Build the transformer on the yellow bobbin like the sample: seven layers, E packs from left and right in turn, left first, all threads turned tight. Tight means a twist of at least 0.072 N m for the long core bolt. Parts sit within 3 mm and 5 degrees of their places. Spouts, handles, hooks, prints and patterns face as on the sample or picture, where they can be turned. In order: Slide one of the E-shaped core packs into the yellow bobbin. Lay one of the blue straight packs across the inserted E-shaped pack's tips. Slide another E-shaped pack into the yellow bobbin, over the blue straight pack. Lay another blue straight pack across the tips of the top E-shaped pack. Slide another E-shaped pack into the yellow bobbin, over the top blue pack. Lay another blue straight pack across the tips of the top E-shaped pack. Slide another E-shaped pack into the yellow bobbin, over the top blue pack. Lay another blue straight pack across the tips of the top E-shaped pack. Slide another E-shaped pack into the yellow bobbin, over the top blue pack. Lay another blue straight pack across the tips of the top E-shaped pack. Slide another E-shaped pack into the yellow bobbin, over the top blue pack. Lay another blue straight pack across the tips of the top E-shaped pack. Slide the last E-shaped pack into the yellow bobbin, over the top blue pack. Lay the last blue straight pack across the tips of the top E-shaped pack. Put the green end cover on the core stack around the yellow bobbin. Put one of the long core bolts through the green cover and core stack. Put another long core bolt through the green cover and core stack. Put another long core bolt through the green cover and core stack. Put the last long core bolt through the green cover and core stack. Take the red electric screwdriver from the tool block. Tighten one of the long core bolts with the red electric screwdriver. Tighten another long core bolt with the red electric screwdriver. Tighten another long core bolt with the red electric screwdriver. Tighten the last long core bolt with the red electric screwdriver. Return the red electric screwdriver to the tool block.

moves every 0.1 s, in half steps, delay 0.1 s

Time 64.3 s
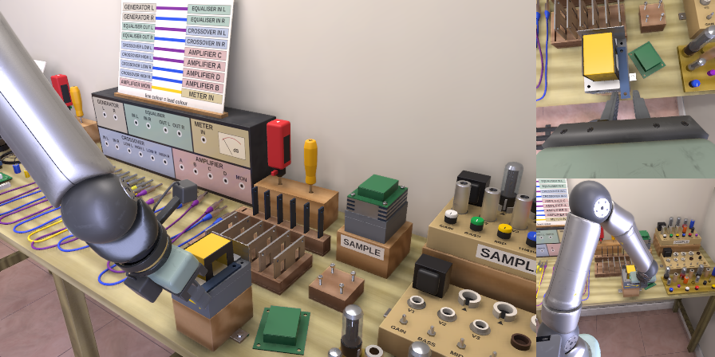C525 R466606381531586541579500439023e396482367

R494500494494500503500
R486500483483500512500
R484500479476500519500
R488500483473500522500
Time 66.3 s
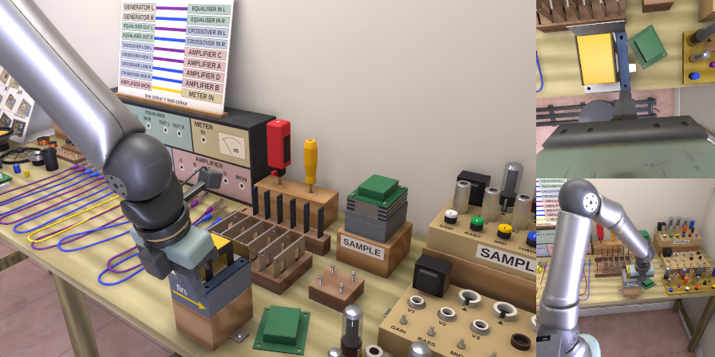C525 R466606382517596522580500439000e395483377

hold
hold
R498478490493494499500
R497458483486486497500
R501452490480480497500
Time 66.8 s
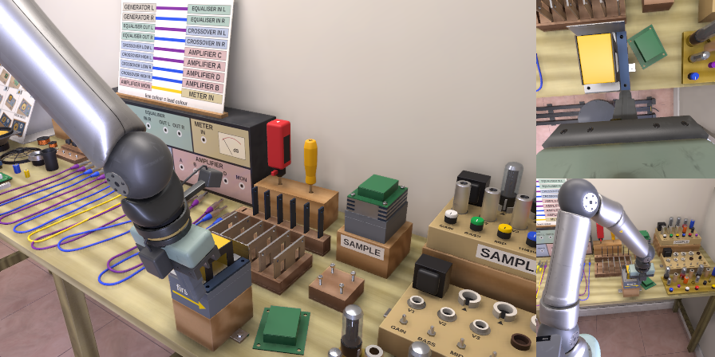C525 R466602381517597519582497442000e391481377

R507458501476474499540
R511460508475472498540
R513462510473474496540
R513462513473474496540
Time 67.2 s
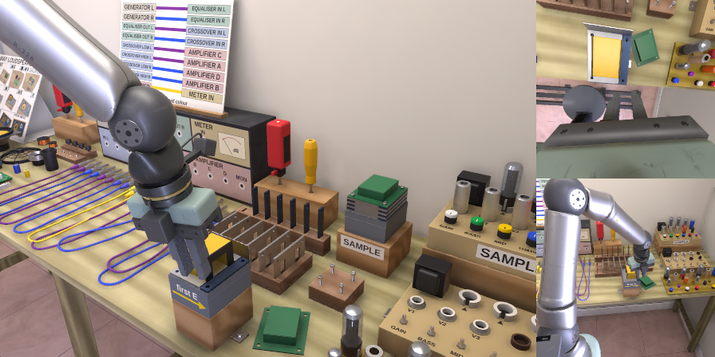C525 R467594381516598507590488458035e386480380

R514464517476474496540
R519474524476474496537
R522486535475474498500
R525494546473472496500
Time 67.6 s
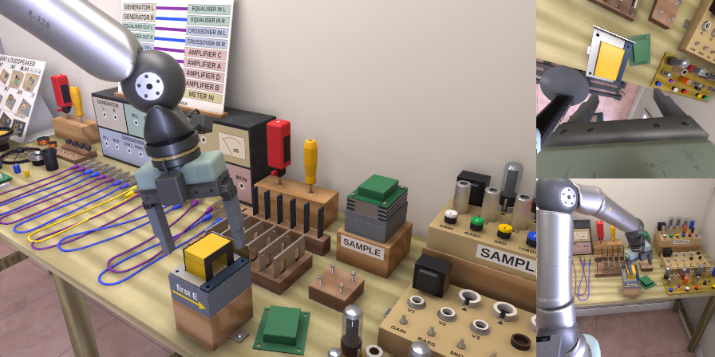C525 R471586386520597489596478484110e384481387

R528498552473472496500
R529500553476474496500
R531502555476474496500
R528500555473474496500e507530559
